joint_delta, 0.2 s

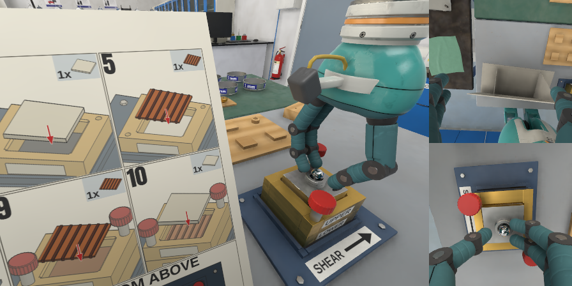R joints 78 82 -82 139 81 -74 77, 295 -245 97, 0 -1 -100, 100 -2 0, 22, tips 0 -20 145, 12 20 146, -12 19 146. L joints 114 56 -67 71 -74 114 -46, 504 206 425, 0 0 -100, 0 -100 0, 126, tips 0 75 145, 12 -74 147, -12 -74 147. Torso joints 481. Base. Head -25 33. Camera 189 -38 256, 76 -35 -54, -42 -91 0

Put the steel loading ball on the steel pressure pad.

R506504505503510496498501t500497500i500502500m500502500
